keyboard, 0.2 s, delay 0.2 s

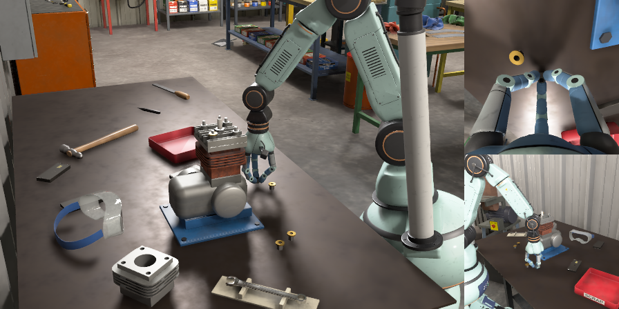R 71 691 1364, 0 100 0, -93 0 36, 7, tips 0 -12 145, 10 6 145, -10 6 145. Base. Camera 711, 0 41 91, 100 0 0

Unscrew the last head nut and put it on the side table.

> x7 thumb 0 -3 2 index 4 3 4 middle -3 2 3
